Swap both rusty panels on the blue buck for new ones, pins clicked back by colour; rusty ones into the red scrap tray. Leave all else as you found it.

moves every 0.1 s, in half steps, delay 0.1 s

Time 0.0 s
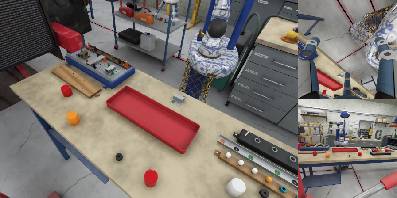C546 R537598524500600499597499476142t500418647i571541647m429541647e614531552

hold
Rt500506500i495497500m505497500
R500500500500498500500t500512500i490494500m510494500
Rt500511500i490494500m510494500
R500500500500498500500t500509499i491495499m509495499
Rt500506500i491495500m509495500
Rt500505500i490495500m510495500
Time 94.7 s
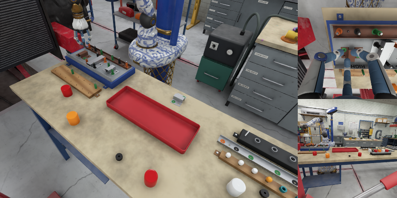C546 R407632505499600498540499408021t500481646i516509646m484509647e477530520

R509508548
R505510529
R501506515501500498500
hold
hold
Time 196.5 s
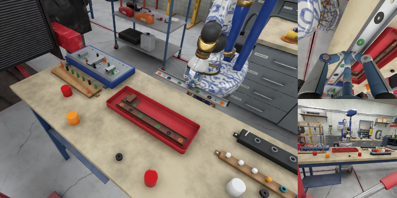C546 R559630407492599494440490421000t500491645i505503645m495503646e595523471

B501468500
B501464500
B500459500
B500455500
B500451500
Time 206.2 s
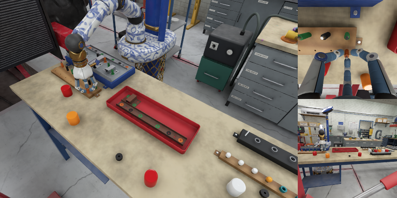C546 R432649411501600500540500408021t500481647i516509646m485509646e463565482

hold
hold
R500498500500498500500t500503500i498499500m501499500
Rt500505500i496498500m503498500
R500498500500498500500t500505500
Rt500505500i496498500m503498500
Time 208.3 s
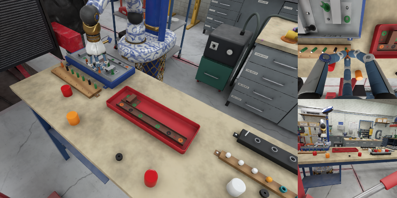C546 R448627430500600499540499409007t500490646i509506646m489507646e475541501

R574500585
R574498585
R574500585
R571506582
R568514577
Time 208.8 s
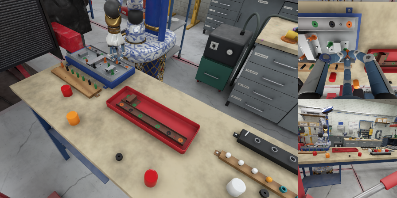C546 R469628455499600499540500408007t500490646i509506646m489506646e483527526

R550532558501502498500
R530546536
R514544515
R504532506t500512494i486491492m515491491
R499516502t500510495i488493493m513492492
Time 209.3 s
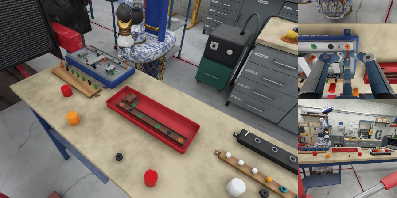C546 R476637464500600500539500408007t500490646i509506646m489506646e484526530

Ri489493493m512492493
hold
R500500500
Rt500512494i487492492m515491491
R502502501t500515491i483489488m519489487
R502506501500498500500t500516491i482489488
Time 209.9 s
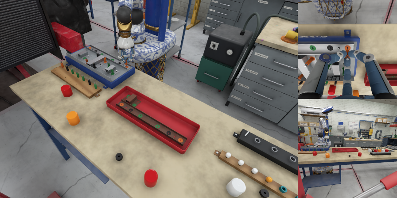C546 R476638464500600500539500408007t500490646i509506646m489506646e484527528

R502512501m519488487
R500516500
R499518502
R499520502
R500522500t499518490i480487486m522487485
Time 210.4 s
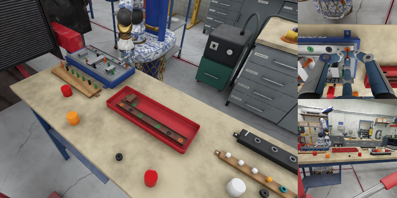C546 R477641464500600500540500408006t500490646i509506646m489506645e484527526

R500522500t499520488i478486483m524486482
R502522501t500522486i475485479m527485480
Ri475485480
R500512500
Rt500521487
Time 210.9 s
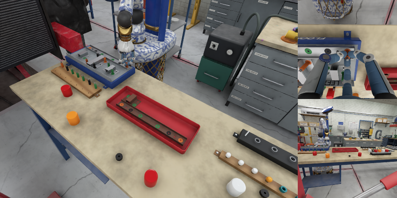C546 R477643464500600500540500408005t500490646i508505645m489506645e484528525

R500510500t500519488i478486483m524486483
R500502500t500514492i484490489m518490489
R500494500t500510495i488492493m513492493
R500494500t500508496i491494495m510494495
Rt500506497i493495496m508495496
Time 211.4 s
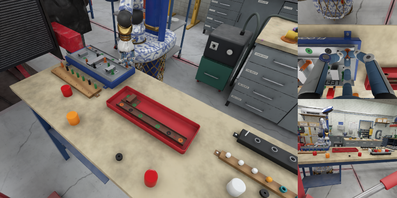C546 R477643464500600500540500408008t500489646i509506646m488506646e484528526

R500496500t500505498i494496497m507496497
Ri495497497m506497497
Rt500503498i496498498m504498498
Rt500501499i499499499m502499499
R500496500500498500500t500500499i500500499m500500499
R500482500t500499500i501500500m499500500
R497466497t500499500i501501500m499501500
R483460488t500498500i502501500m498501500
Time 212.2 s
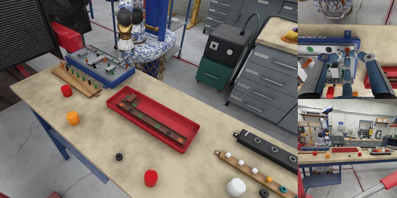C546 R477639464500600500541500409011t500487647i511506646m487507646e484527528

R464462475t500495500i504502500m496502500
R439474455t500495500i504502500m498502500
R419490442
R407500433e482528430
R407500432m499500500
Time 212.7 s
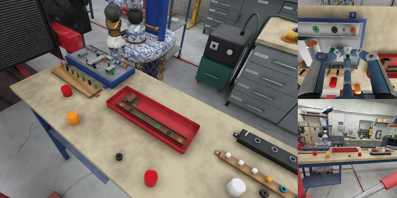C546 R460633452501600500541500409020t500482647i515509646m485509646e480530518

R409500434
R407502433
R409506434498502499500
R411510435
R427528447
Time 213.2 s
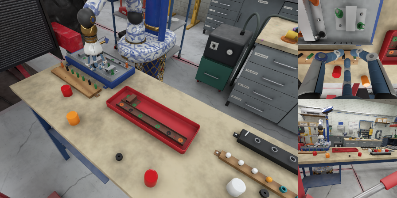C546 R438633435502600500541500409021t500482647i515509646m484509646e472539504

R449548463
R473558480
R492556493
R500546500
R502532501
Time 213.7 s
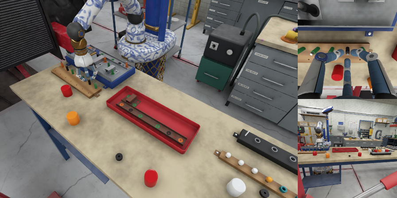C546 R429647428501600500540499409021t500482647i515509646m484509646e464551493

R500516500
R500506500
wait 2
Rt500503500i499499500m502499500
R500500500500498500500t500505500i497498500m504498500
Rt500505500
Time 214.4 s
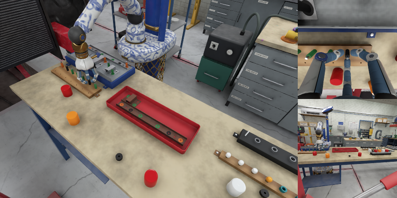C546 R429649428501600499541499409019t500483647i515508646m485509646e464552492

Rt500505500i497498500m504498500
Rt500505500i496498500m504498500
Rt500505500m504498500
Rt500502499i497499499m503498499
R501498498t500507495i490494494m510494494
